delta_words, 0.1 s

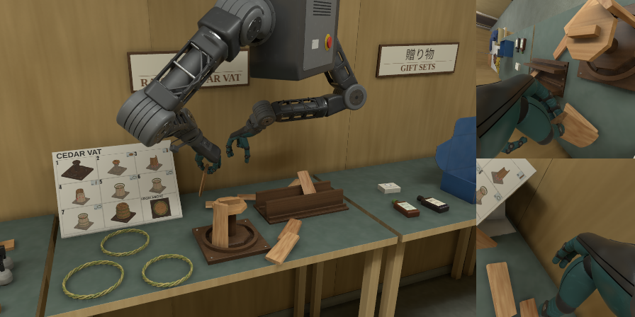R -2 493 1417, -3 100 7, -73 -7 68, 70, tips 15 4 125, 23 89 126, 7 89 125, -10 40 66. L -116 483 1261, -17 80 57, -96 -26 7, 7, tips 15 -36 123, 23 -58 124, 6 -58 125, -10 -43 56. Base. Camera 692, 0 33 94, 100 1 0

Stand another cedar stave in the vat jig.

R left 6 down 8 near 4 tipaway 9 cw 9 tipleft 9 open 1t500500500i500500500m500501500r501500500 L left 29 down 4 near 50 tipnear 9 ccw 8 tipright 4 close 7t501480492i499509497m499511495r500500500 B500500500
